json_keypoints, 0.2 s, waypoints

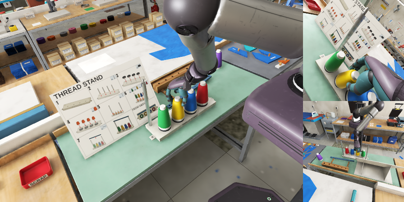R 445 181 123, 0 0 -100, 87 50 0, 38, tips 15 19 124, 24 71 125, 6 72 125, -10 43 56, -22 42 51. Base. Camera -110 528 690, 71 -29 -64, -46 -88 -11
{"arm": {"points": [445.1, 181.6, 243.4, 420.0, 167.1, 123.3, 470.4, 195.8, 123.4], "thumb": [15.2, 18.6, 124.3], "index": [23.9, 71.4, 125.3], "middle": [6.0, 71.8, 125.4], "ring": [-9.9, 42.9, 56.1], "little": [-22.0, 42.0, 50.8]}, "base": [0.0, 0.0, 0.000]}

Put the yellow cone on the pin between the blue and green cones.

{"arm": {"points": [445.0, 181.8, 246.5, 418.4, 166.2, 126.3, 472.8, 197.7, 126.7], "thumb": [15.1, 15.0, 124.4], "index": [23.8, 74.6, 125.4], "middle": [6.0, 75.1, 125.5], "ring": [-10.0, 43.1, 56.1], "little": [-21.6, 42.0, 50.7]}, "base": [-0.2, 0.5, 0.000]}
